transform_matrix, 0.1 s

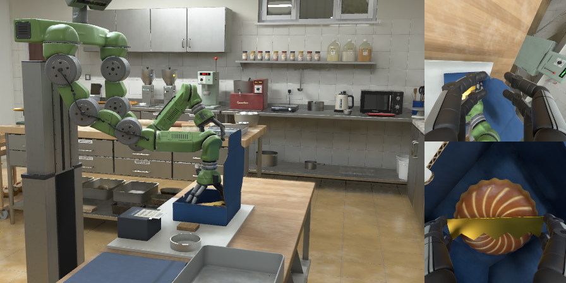R 577 -1 45, 0 0 -100, 64 77 0, 126, tips 18 -86 139, 18 87 139, -18 87 139, -18 -86 139. L 540 248 264, 59 -14 -80, 80 26 54, 29, tips 18 23 147, 18 -22 147, -18 -22 147, -18 22 147. Base. Camera 1080 -1699 591, -27 95 -16, 96 28 1
right matrix: -0.765 0.644 -0.003 0.577 0.644 0.765 -0.004 -0.001 0.000 -0.005 -1.000 0.045; gripper: 0.126; thumb: 0.018 -0.086 0.139; index: 0.018 0.087 0.139; middle: -0.018 0.087 0.139; ring: -0.018 -0.086 0.139
left matrix: -0.138 0.799 0.585 0.540 0.955 0.265 -0.137 0.248 -0.264 0.540 -0.799 0.264; gripper: 0.029; thumb: 0.018 0.023 0.147; index: 0.018 -0.022 0.147; middle: -0.018 -0.022 0.147; ring: -0.018 0.022 0.147
base: 0.000 0.000 0.000

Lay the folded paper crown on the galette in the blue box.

right matrix: -0.764 0.645 0.002 0.576 0.645 0.764 -0.002 0.000 -0.003 0.000 -1.000 0.041; thumb: 0.018 -0.081 0.141; index: 0.018 0.079 0.143; middle: -0.018 0.079 0.143; ring: -0.018 -0.078 0.143
left matrix: -0.138 0.799 0.585 0.540 0.955 0.264 -0.136 0.249 -0.264 0.539 -0.800 0.264; gripper: 0.030; index: 0.018 -0.023 0.147; middle: -0.018 -0.023 0.147; ring: -0.018 0.023 0.147
